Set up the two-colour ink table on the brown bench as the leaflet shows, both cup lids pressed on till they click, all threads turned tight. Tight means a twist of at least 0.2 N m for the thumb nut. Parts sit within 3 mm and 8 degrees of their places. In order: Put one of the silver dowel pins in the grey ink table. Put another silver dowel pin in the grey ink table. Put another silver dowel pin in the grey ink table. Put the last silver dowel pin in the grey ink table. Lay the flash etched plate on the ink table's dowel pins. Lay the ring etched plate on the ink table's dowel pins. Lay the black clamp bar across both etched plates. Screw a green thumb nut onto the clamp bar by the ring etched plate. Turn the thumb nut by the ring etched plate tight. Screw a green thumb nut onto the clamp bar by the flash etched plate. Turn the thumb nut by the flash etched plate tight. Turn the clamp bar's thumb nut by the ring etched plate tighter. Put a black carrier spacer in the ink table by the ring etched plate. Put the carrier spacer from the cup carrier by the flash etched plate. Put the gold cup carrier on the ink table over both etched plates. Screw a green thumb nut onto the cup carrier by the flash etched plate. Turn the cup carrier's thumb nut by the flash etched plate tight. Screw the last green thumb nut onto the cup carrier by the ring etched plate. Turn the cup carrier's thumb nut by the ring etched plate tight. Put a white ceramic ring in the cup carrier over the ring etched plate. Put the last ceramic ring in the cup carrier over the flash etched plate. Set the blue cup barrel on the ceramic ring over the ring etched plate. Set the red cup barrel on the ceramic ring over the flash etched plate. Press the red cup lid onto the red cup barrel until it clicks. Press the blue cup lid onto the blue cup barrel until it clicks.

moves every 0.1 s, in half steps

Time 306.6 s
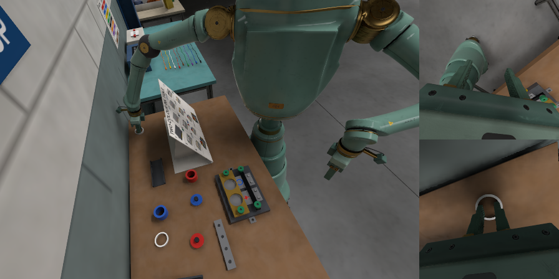C550 R378701442481598495482501598020e430589455 L600670341500600500428500431066e668601360

R500482496
R505466487
R516460463
R526460437
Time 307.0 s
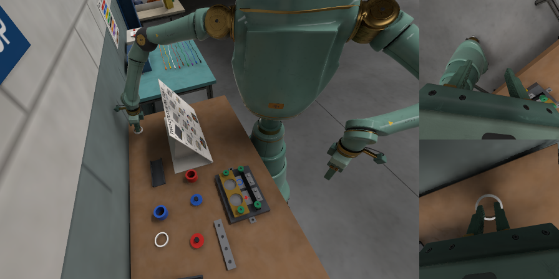C550 R380695438481598495482501598020e429582457 L600670341500600500428500431066e668601360

R534468418
R537474409502500501500
R538480407
R537484409
